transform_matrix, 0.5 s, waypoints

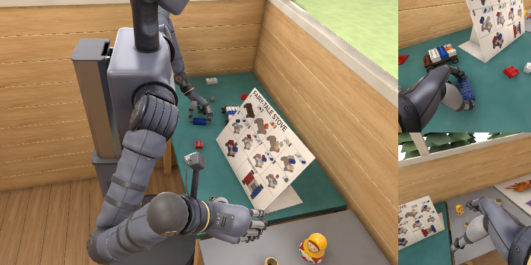R 259 -441 1143, 30 64 -71, 90 -43 0, 96, tips 15 -12 123, 21 106 124, 4 106 125, -13 107 122, -28 104 102. L 254 289 799, -8 -52 -85, -99 16 0, 63, tips 15 -11 125, 24 -89 126, 7 -88 125, -10 -40 65, -21 -39 59. Base. Camera 107 -822 1723, 10 74 -67, 99 -9 5
right matrix: 0.305 0.905 0.298 0.259 0.640 -0.426 0.639 -0.441 0.706 -0.004 -0.709 1.143; gripper: 0.096; thumb: 0.015 -0.012 0.123; index: 0.021 0.106 0.124; middle: 0.004 0.106 0.125; ring: -0.013 0.107 0.122; little: -0.028 0.104 0.102
left matrix: -0.139 -0.987 -0.084 0.254 -0.836 0.162 -0.524 0.289 0.530 -0.002 -0.848 0.799; gripper: 0.063; thumb: 0.015 -0.011 0.125; index: 0.024 -0.089 0.126; middle: 0.007 -0.088 0.125; ring: -0.010 -0.040 0.065; little: -0.021 -0.039 0.059
base: 0.000 0.000 0.000

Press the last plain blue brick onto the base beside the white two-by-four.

right matrix: 0.304 0.905 0.298 0.259 0.640 -0.426 0.639 -0.441 0.706 -0.004 -0.709 1.143
left matrix: -0.137 -0.987 -0.086 0.254 -0.837 0.162 -0.523 0.290 0.530 0.001 -0.848 0.798; gripper: 0.043; thumb: 0.018 -0.049 0.115; index: 0.023 -0.069 0.124; middle: 0.006 -0.066 0.121; ring: -0.010 -0.040 0.062; little: -0.021 -0.039 0.055
